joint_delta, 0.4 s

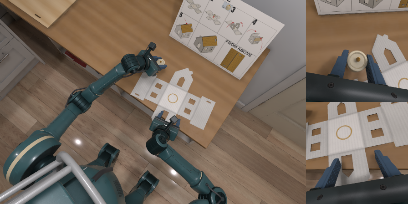R joints 56 31 -68 126 -156 94 68, 469 -64 817, 69 11 -71, 14 -99 -1, 72. L joints 51 15 -29 85 -148 77 7, 658 108 850, 65 -29 -70, -41 -91 0, 36. Torso joints 250. Base. Camera 251 -123 1765, 24 16 -96, 56 -83 0

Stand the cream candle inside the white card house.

R514594506522598340370528 L476471458583493536528490 B500500500
